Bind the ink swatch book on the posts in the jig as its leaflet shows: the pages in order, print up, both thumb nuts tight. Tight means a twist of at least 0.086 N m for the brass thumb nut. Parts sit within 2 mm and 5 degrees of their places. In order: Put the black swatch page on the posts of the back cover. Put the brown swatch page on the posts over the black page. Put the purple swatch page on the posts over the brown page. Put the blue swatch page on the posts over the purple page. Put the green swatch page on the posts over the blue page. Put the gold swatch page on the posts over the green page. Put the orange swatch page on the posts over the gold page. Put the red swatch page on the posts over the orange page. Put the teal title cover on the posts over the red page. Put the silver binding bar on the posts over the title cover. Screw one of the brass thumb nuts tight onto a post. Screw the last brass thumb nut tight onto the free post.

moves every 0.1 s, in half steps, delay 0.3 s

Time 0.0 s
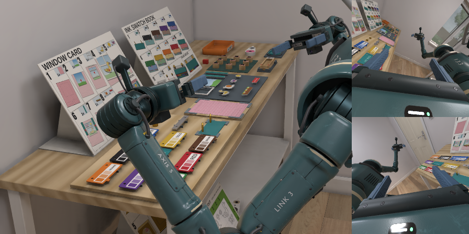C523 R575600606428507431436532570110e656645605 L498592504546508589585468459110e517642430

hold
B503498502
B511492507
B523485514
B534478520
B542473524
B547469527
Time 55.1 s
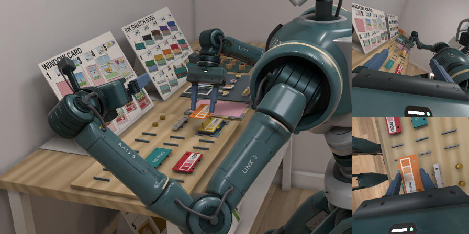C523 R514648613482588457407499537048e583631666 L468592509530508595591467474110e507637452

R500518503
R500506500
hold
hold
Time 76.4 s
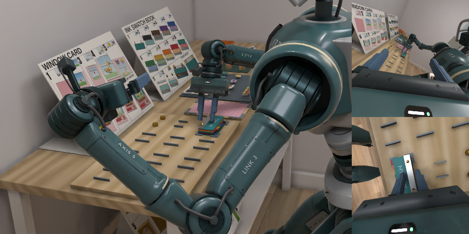C523 R515658620486591462407500536028e590630667 L468592509530508595591467474110e507637452

R433480514521448496500e396456490
R427494516522448497500e405438492
R424500520523448500500e414438487
R422502518522448504500e422442480
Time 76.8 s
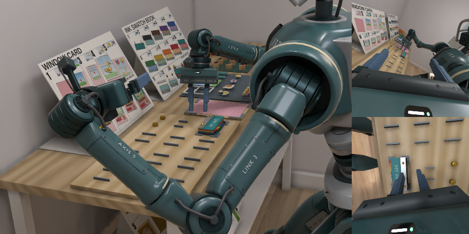C523 R510651621493594467402499520032e577627666 L468591509530508595591467474110e507637452

R420502519521448506500e430454473
R421504520519448508500
R425514518520450510500
R433524514517456511500
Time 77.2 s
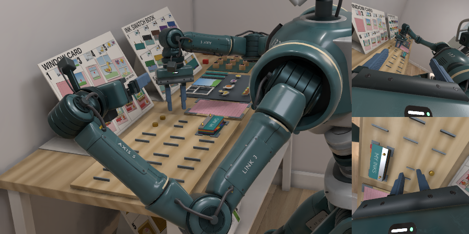C523 R493650624503598482402500480032e558614663 L468592509530508595591467474110e507637452

R458530508511470509500
R483530502505486504500
R497522500
hold
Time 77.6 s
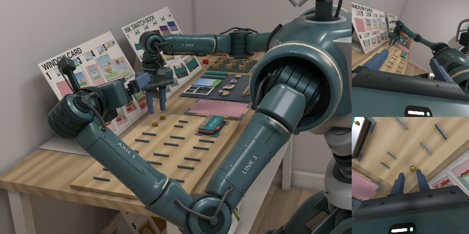C523 R476653628501600498417500444032e546609656 L468592509530508595591467474110e507637452

R500502500
hold
R500502500
R500510500
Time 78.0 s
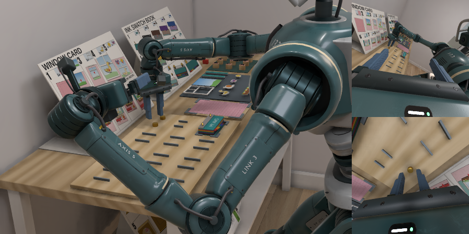C523 R475657629500600499419500442032e545611655 L468592509530508595591467474110e507637452

R500520500
R500526500
R500528500
R500522500
R500514500500500500476
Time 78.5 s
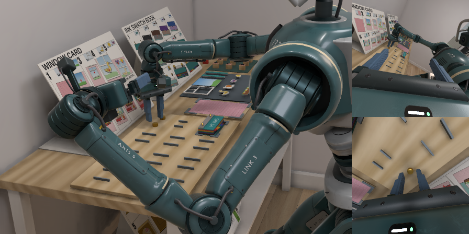C523 R475660629500600499419500442032e545612655 L468592509530508595591467474110e507637452

R500506500
hold
hold
R499500502
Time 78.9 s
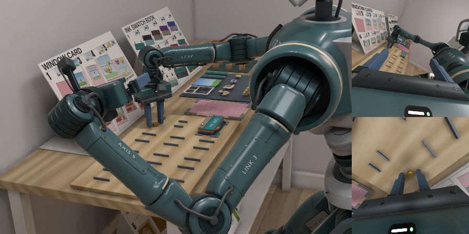C523 R475664629500600499419500442027e546613654 L468592509530508595591467474110e507637452

hold
hold
hold
hold
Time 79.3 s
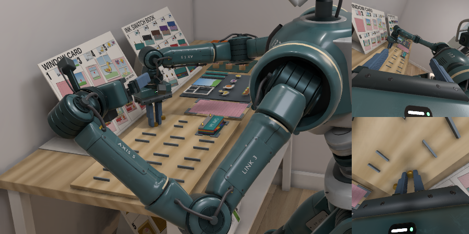C523 R475664629500600499419500442017e546614654 L468592509530508595591467474110e507637452

R500482500
R500460500500498500500
R501438498500488500500
R504430498500476500500
R520432490500462500500
R539446482500452500500
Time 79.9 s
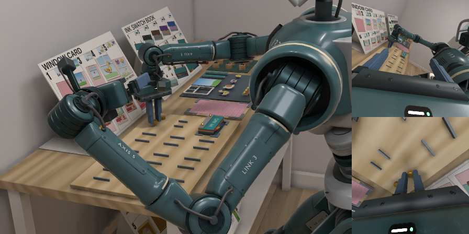C523 R475660629500600499419499441017e545612655 L468592509530508595591467474110e507637452

R558468474500448500500
R569488470500446500500e538488532
R576500468500446497500e535486530
R575502465500446497500
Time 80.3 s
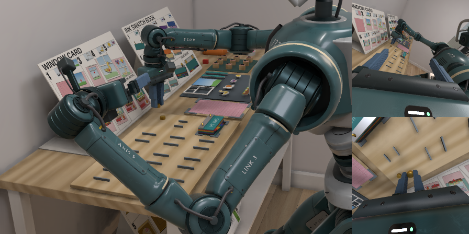C523 R480646627499600500437499422017e547606658 L468592509530508595591467474110e507637452

R574504466498446499500
R574502466498448499500
R570506468498450499500
R559512473500456500500
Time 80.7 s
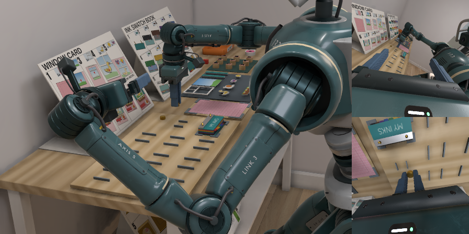C523 R495645620499600500473500404017e554604664 L468592509530508595591467474110e507638452

R539518482500474500500
R520520490
R508514496500498497500
R501506498
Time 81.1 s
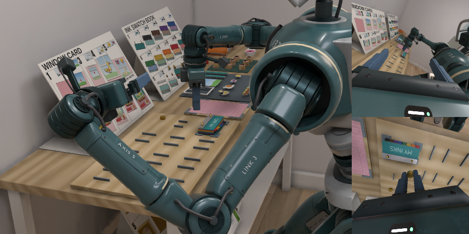C523 R510646613499600499509499400017e561605667 L468592509530508595591467474110e507637452

R498502499500500500500
R500500500
hold
hold
